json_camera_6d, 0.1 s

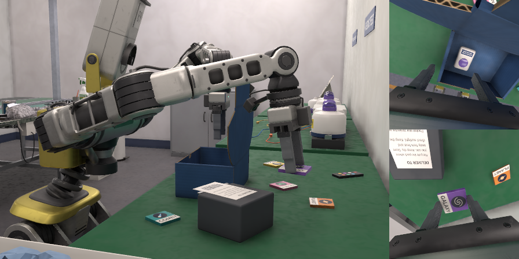R 206 70 868, 17 98 7, 47 -14 87, 55. L 73 10 1238, 0 99 14, -19 14 -97, 82. Base. Camera 332, 0 -99 -15
{"right": {"position": [0.206, 0.070, 0.868], "rotation": [-0.869, 0.111, 0.482, 0.467, -0.142, 0.873], "gripper": 0.055}, "left": {"position": [0.073, 0.010, 1.238], "rotation": [0.981, 0.027, -0.193, -0.195, 0.136, -0.971], "gripper": 0.082}, "base": [0.000, 0.000, 0.000]}

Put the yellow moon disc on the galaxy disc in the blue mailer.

{"right": {"position": [0.153, 0.064, 0.875], "rotation": [-0.787, 0.071, 0.612, 0.602, -0.126, 0.789], "gripper": 0.051}, "left": {"position": [0.083, 0.002, 1.289], "rotation": [0.998, 0.009, -0.062, -0.062, 0.149, -0.987], "gripper": 0.082}, "base": [0.000, 0.000, 0.000]}
